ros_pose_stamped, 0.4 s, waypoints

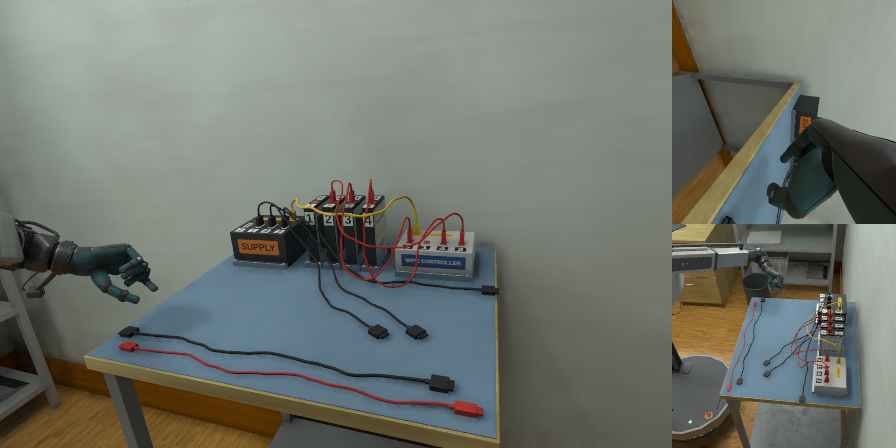R 577 301 46, -2 -80 -60, 100 -2 0, 14, tips 15 24 122, 15 71 123, 6 36 87, -9 31 78, -19 32 70. Base. Camera 51 -329 386, 88 35 -31, 34 -94 -9
pose: {position: {x: 0.5766, y: 0.3007, z: 0.0465}, orientation: {x: 0.641, y: 0.626, z: -0.319, w: 0.311}}
gripper: {position: 0.0139}
thumb: {thumb_x: 0.0147, thumb_y: 0.0245, thumb_z: 0.1223}
index: {index_x: 0.0153, index_y: 0.0709, index_z: 0.1228}
middle: {middle_x: 0.0064, middle_y: 0.0359, middle_z: 0.0871}
ring: {ring_x: -0.0090, ring_y: 0.0314, ring_z: 0.0781}
little: {little_x: -0.0186, little_y: 0.0320, little_z: 0.0700}
base: {forward: 0.0000, left: 0.0000, turn_left: 0.000}

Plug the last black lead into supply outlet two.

pose: {position: {x: 0.5743, y: 0.3007, z: 0.0480}, orientation: {x: 0.641, y: 0.626, z: -0.318, w: 0.311}}
gripper: {position: 0.0141}
thumb: {thumb_x: 0.0148, thumb_y: 0.0244, thumb_z: 0.1222}
index: {index_x: 0.0153, index_y: 0.0706, index_z: 0.1227}
middle: {middle_x: 0.0064, middle_y: 0.0359, middle_z: 0.0865}
ring: {ring_x: -0.0091, ring_y: 0.0312, ring_z: 0.0776}
little: {little_x: -0.0180, little_y: 0.0322, little_z: 0.0702}
base: {forward: -0.0698, left: 0.0000, turn_left: 0.000}
